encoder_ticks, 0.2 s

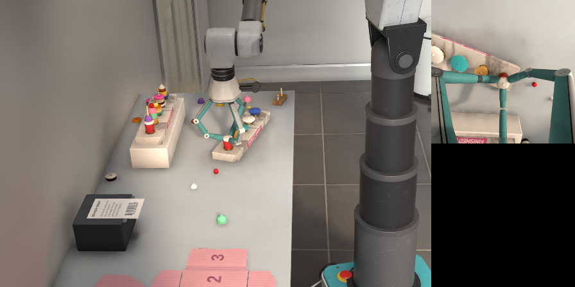R joints 39 52 -85 122 44 -78 25, 371 -188 26, 0 0 -100, 66 75 0, 20, tips 0 -16 166, 14 8 166, -15 9 166. Torso joints 492. Base. Camera 589 1445 964, -10 -87 -49, -99 15 -8
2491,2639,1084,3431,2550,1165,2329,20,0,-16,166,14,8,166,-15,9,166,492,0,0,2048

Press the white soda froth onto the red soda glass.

2491,2641,1085,3433,2551,1164,2329,18,0,-16,166,14,8,166,-15,8,166,492,0,0,2048
